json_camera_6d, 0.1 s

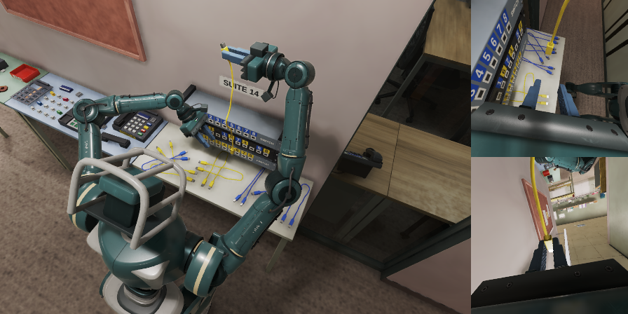R -18 -282 737, -83 -40 40, -56 66 -51, 14. L -106 -63 1087, 55 69 47, -44 71 -54, 34. Base. Camera 1929, 4 -59 -81
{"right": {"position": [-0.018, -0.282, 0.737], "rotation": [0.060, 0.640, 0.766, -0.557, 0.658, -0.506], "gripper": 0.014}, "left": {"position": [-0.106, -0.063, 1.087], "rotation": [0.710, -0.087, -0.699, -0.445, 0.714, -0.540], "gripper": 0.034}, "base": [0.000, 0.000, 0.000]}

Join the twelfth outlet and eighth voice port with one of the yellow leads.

{"right": {"position": [-0.018, -0.281, 0.737], "rotation": [0.060, 0.640, 0.766, -0.557, 0.658, -0.506], "gripper": 0.000}, "left": {"position": [-0.099, -0.060, 1.088], "rotation": [0.708, -0.086, -0.701, -0.447, 0.715, -0.538], "gripper": 0.034}, "base": [0.000, 0.000, 0.000]}
